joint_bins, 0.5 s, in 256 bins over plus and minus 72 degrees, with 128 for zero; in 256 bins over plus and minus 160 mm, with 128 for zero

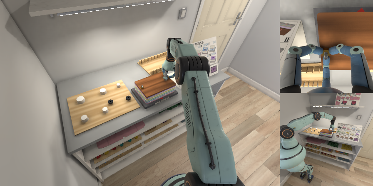R joints 29 61 41 3 73 -91, 604 -329 958, 1 0 -100, 47 88 1, 16, tips 0 -18 132, 15 7 132, -12 7 132. Torso joints 308. Base. Head -27 46. Camera 41 174 1561, 62 -31 -72, -45 -89 0

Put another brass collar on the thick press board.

128 128 128 128 128 128 38 128 122 130 135 132 131 121 132 131 128 128 128 128 128 128
